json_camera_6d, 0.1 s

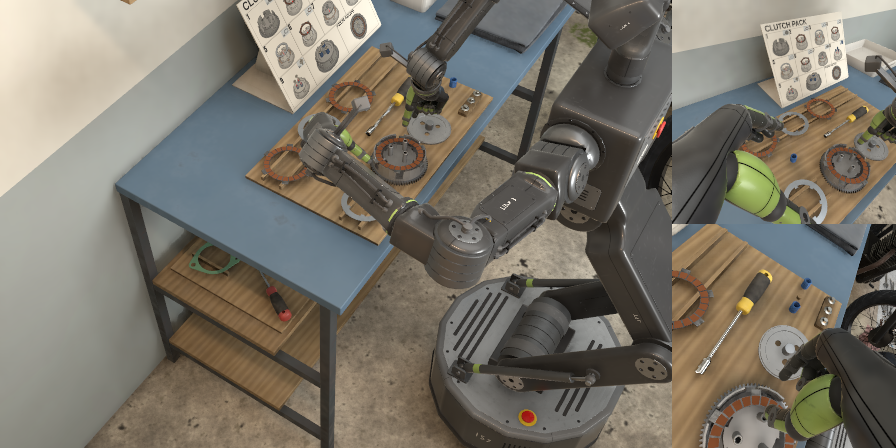R 171 -244 1891, -28 68 68, 53 -48 70, 17, tips 15 25 124, 15 70 126, 6 44 74, -10 40 66, -22 39 59. L 22 -162 1611, 50 18 85, 61 63 -49, 96, tips 15 12 123, 21 -106 124, 4 -106 125, -13 -107 122, -28 -104 102. Base. Camera 1434, 1 -63 -78
{"right": {"position": [0.171, -0.244, 1.891], "rotation": [-0.801, -0.557, 0.219, 0.526, -0.482, 0.701], "gripper": 0.017, "thumb": [0.015, 0.025, 0.124], "index": [0.015, 0.070, 0.126], "middle": [0.006, 0.044, 0.074], "ring": [-0.010, 0.040, 0.066], "little": [-0.022, 0.039, 0.059]}, "left": {"position": [0.022, -0.162, 1.611], "rotation": [0.620, -0.758, -0.204, 0.606, 0.627, -0.489], "gripper": 0.096, "thumb": [0.015, 0.012, 0.123], "index": [0.021, -0.106, 0.124], "middle": [0.004, -0.106, 0.125], "ring": [-0.013, -0.107, 0.122], "little": [-0.028, -0.104, 0.102]}, "base": [0.000, 0.000, 0.000]}

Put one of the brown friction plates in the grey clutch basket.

{"right": {"position": [0.171, -0.242, 1.890], "rotation": [-0.802, -0.556, 0.218, 0.525, -0.482, 0.701], "gripper": 0.018, "thumb": [0.014, 0.024, 0.124], "index": [0.015, 0.070, 0.126], "middle": [0.006, 0.044, 0.074], "ring": [-0.010, 0.040, 0.066], "little": [-0.022, 0.039, 0.060]}, "left": {"position": [0.022, -0.162, 1.610], "rotation": [0.620, -0.758, -0.204, 0.606, 0.628, -0.489], "gripper": 0.096, "thumb": [0.015, 0.012, 0.123], "index": [0.021, -0.106, 0.124], "middle": [0.004, -0.106, 0.125], "ring": [-0.013, -0.107, 0.122], "little": [-0.028, -0.104, 0.102]}, "base": [0.000, 0.000, 0.000]}
